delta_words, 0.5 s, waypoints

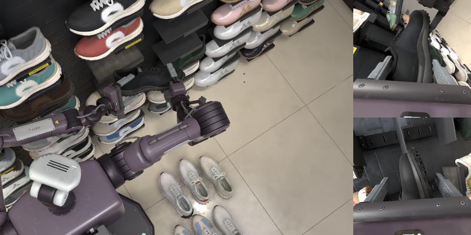R 71 1664 727, -29 28 91, -2 95 -30, 95. L -68 1651 671, 67 30 68, 12 86 -50, 83. Camera 2689, 6 95 32, 100 -6 0

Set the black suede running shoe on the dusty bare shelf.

R right 9 up 9 near 31 tipaway 0 L up 2 tipright 1 close 6
